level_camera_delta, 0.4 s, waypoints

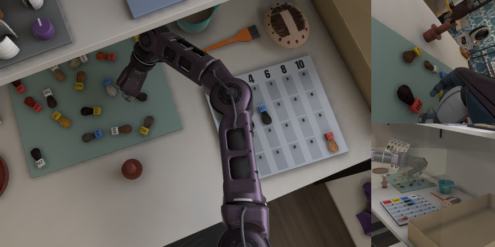R -154 1080 355, -31 94 12, -36 -1 -93, 19, tips 13 17 105, 13 62 106, 5 36 62, -8 34 55, -18 33 50. Base. Camera 1130, 0 97 23, 100 0 0

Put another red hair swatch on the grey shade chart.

R501518502501499500499t500500500i500500500m500500499r500500500l500500500 B500500500
